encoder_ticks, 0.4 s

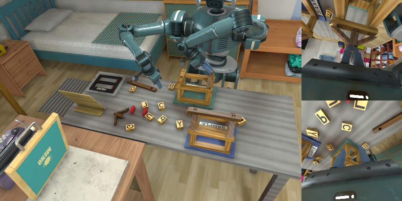R joints 102 54 -100 102 -65 92 -102, 408 -231 185, -27 16 -95, -52 -86 0, 39. L joints 128 -13 -112 102 -47 102 8, 270 31 228, -4 71 -71, -100 -6 0, 11. Torso joints 434. Base. Camera 1253 183 1001, -62 -35 -70, -38 92 -12
3212,2666,910,3206,1305,3098,887,39,3506,1903,771,3210,1515,3206,2140,11,434,0,0,2048

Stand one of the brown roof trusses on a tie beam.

3212,2665,911,3205,1306,3099,887,39,3489,1904,758,3223,1498,3177,2150,0,434,0,0,2048
